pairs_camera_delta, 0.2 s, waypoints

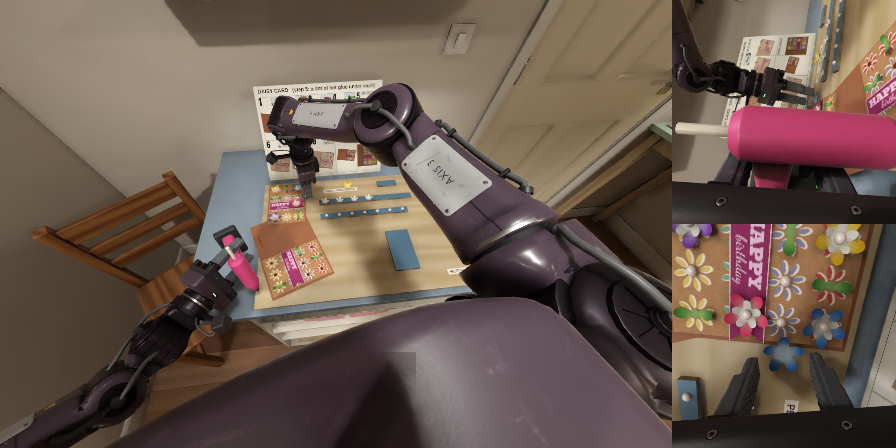R -98 -118 760, 0 57 82, -30 -78 54, 45. L -214 63 513, 42 -67 61, 11 70 70, 47. Base. Head -23 55. Camera 599, 0 -57 -82

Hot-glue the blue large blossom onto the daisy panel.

R: position x=-2 y=+1 z=+0 rotation rx=+0.0 ry=-7.5 rz=-10.1 | L: position x=+0 y=+0 z=+0 grip=-1 | base forward=+0 left=+0 turn_left=+0.0
